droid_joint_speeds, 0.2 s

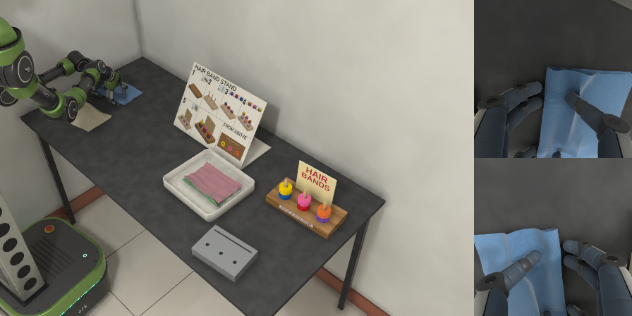R joints -28 28 61 -26 -49 -142, 658 38 799, 10 0 -100, -100 0 -10, 29, tips 0 -25 146, 12 22 147, -12 22 147. L joints -8 16 78 -11 -49 -164, 656 160 799, 10 1 -99, 99 7 10, 30, tips 0 25 146, 12 -23 147, -12 -22 147. Torso joints 635. Base. Camera -522 -1558 2214, 58 44 -69, 60 -80 0

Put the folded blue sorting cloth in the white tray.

[0.00, 0.00, 0.00, 0.00, 0.00, 0.00, 0.78, 0.000, 0.005, 0.000, 0.000, 0.000, 0.000, 0.000, 0.000, 0.000, 0.00, 0.00, 0.00, 0.00, 0.00, 0.00, 0.78, 0.000, 0.000, 0.000, 0.000, 0.004, -0.005, 0.000, 0.000, 0.000, 0.000, 0.000, 0.000, 0.00]
